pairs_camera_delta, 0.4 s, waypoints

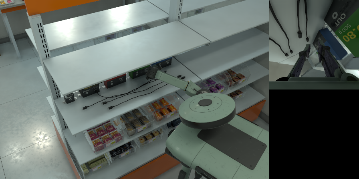R 180 -144 1902, 26 -12 96, -62 -78 7, 24. Base. Camera 1251, 1 -74 -67

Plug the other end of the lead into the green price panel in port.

position x=+57 y=-10 z=+55 rotation rx=-5.3 ry=+12.0 rz=-3.9
